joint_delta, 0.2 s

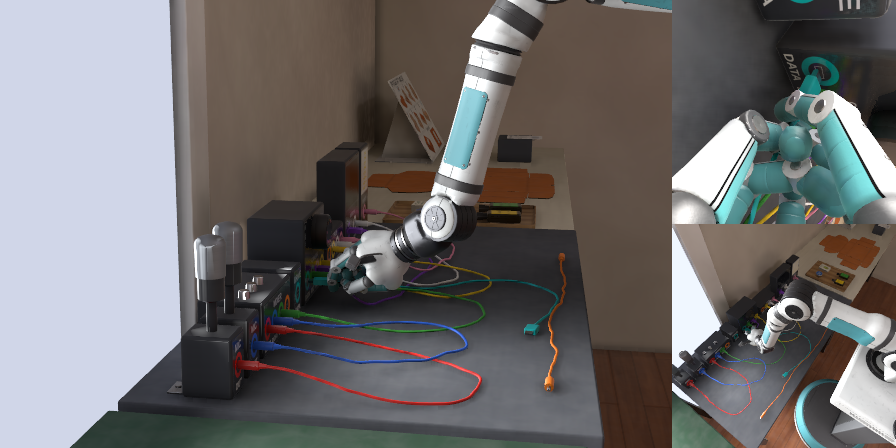R joints -13 71 94 44 -44 48, 728 31 32, 76 -32 -56, -9 -91 41, 15, tips 0 16 121, 6 -7 144, 2 10 144, 16 -12 100, 23 8 77. Torso joints 813. Base. Camera 407 1730 519, 18 -96 -21, -98 -19 0

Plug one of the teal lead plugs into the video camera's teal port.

R501500497500502498508t500511479i500500500m500499500r496495493l498499516 B500500500
